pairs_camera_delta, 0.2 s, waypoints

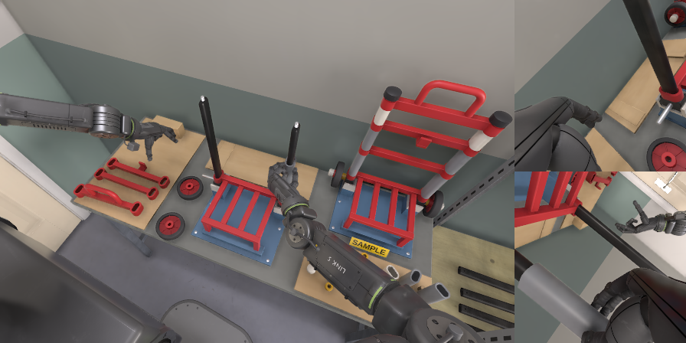R 81 -7 734, 37 -71 61, -93 -29 23, 19, tips 13 22 104, 20 53 106, 5 53 105, -9 36 47, -19 35 42. L -295 -72 856, 6 60 80, -63 64 -44, 81, tips 12 10 103, 20 -87 105, 5 -89 106, -9 -34 55, -18 -33 50. Base. Camera 890, 0 -56 -83

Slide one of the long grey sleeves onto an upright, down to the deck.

R: position x=+0 y=+31 z=+44 rotation rx=-0.2 ry=+0.1 rz=+0.0 grip=-15 thumb thumb_x=+3 thumb_y=+21 thumb_z=-6 index index_x=-2 index_y=-13 index_z=-5 middle middle_x=+0 middle_y=-8 middle_z=-3 ring ring_x=+0 ring_y=+0 ring_z=+0 little little_x=+0 little_y=+0 little_z=+0 | L: position x=+0 y=+0 z=+0 thumb thumb_x=+0 thumb_y=+0 thumb_z=+0 index index_x=+0 index_y=-1 index_z=+0 middle middle_x=+0 middle_y=+0 middle_z=+0 ring ring_x=+0 ring_y=+0 ring_z=+0 little little_x=+0 little_y=+0 little_z=+0
